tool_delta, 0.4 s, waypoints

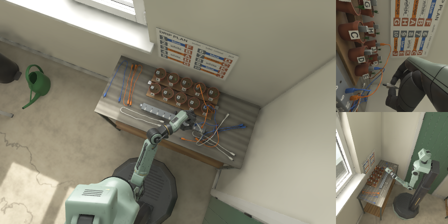R 149 1351 285, 86 51 -9, 31 -39 87, 0, tips 21 41 128, 25 67 131, 8 54 76, -14 52 68. Base. Camera 1519, 0 97 24, 100 0 0

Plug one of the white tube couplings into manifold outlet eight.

R562485521508487473499t502508496i502493496m500500500r500500499 B500500500
